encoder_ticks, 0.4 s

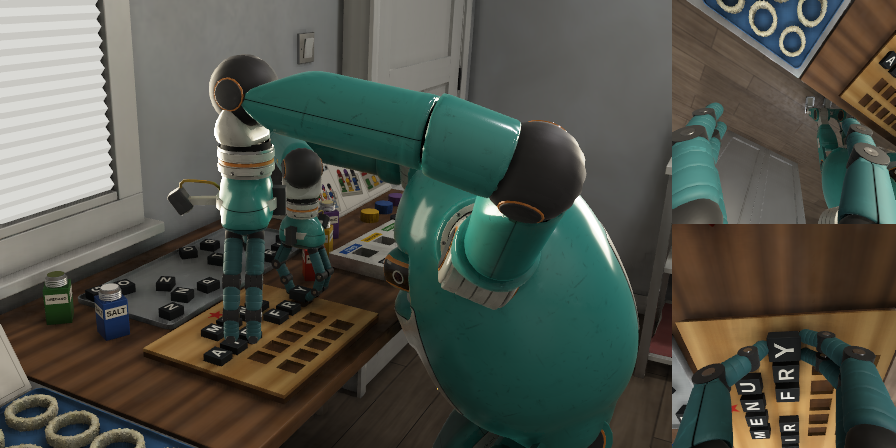R joints 106 60 -68 139 95 -90 -48, 325 -104 44, 0 1 -100, -86 50 1, 31, tips 0 -24 145, 12 24 146, -12 24 146. L joints 46 129 -2 105 -50 97 -67, 372 402 258, 0 0 -100, 0 -100 0, 126, tips 0 75 145, 12 -74 147, -12 -74 147. Torso joints 394. Base. Camera 293 1153 606, -2 -95 -32, -100 2 2
3252,2736,1278,3626,3129,1029,1505,31,0,-24,145,12,24,146,-12,24,146,2568,3511,2021,3243,1478,3155,1290,126,0,75,145,12,-74,147,-12,-74,147,394,0,0,2048

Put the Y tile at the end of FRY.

3239,2726,1266,3621,3104,1033,1503,17,0,-17,143,12,17,144,-12,18,144,2567,3511,2021,3243,1478,3155,1290,126,0,75,145,12,-74,147,-12,-74,147,394,0,0,2048
